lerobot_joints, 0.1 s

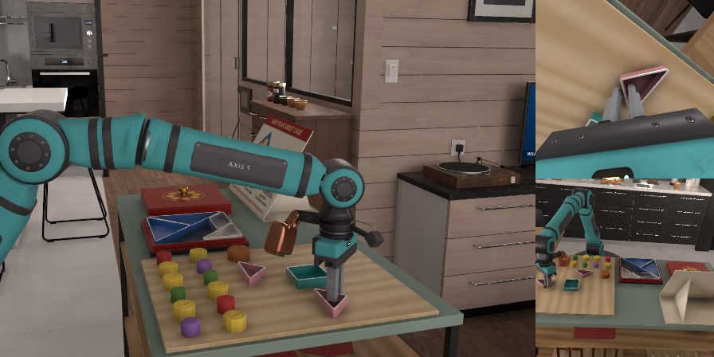R joints 0 26 76 0 77 -147, 916 -4 30, 0 0 -100, -56 -83 0, 14. Camera 666 -1063 512, 10 97 -23, 99 -10 1
{"j1.pos": 0.3, "j2.pos": 26.5, "j3.pos": 75.9, "j4.pos": 0.0, "j5.pos": 77.3, "j6.pos": -146.5, "grip.pos": 12}

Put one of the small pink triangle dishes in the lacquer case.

{"j1.pos": 0.3, "j2.pos": 26.5, "j3.pos": 75.8, "j4.pos": 0.0, "j5.pos": 77.4, "j6.pos": -147.0, "grip.pos": 0}
